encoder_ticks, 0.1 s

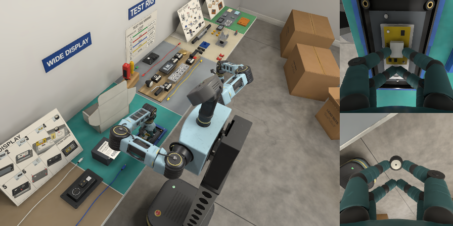R joints 58 113 -94 76 -68 61 -107, 181 -709 46, 0 0 -100, -45 -89 0, 18, tips 19 -17 131, 19 17 131, -19 7 127, -19 -7 127. L joints 91 8 -107 99 -91 73 91, 366 -48 49, -1 0 -100, 100 1 -1, 17, tips 19 17 130, 19 -16 131, -19 -6 127, -19 6 127. Torso joints 675. Base. Camera -96 766 1299, 26 -62 -74, -86 -49 11
2713,3333,974,2908,1276,2743,833,18,19,-17,131,19,17,131,-19,7,127,-19,-7,127,3082,2136,828,3173,1011,2874,3088,17,19,17,130,19,-16,131,-19,-6,127,-19,6,127,675,0,0,2048

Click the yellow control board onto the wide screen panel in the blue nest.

2713,3333,973,2908,1276,2743,833,4,19,-8,128,19,2,125,-19,5,126,-19,-5,126,3083,2136,829,3173,1012,2875,3088,1,19,6,127,19,0,125,-19,-1,125,-19,1,125,675,0,0,2048
